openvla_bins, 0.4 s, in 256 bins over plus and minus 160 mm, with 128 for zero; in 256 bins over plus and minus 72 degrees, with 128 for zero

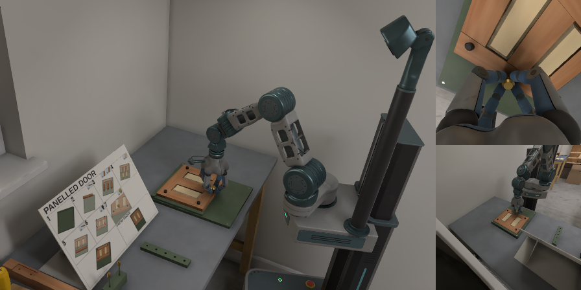R -21 175 1658, -9 85 51, 54 -39 74, 19, tips 0 -18 156, 18 0 157, 0 20 156, -20 0 157. Base. Camera 1850, 10 -85 -51

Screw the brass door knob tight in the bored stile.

128 128 127 120 197 170 7 128 128 128 128 128 128 128 128 128 128 128 128 128 128 128
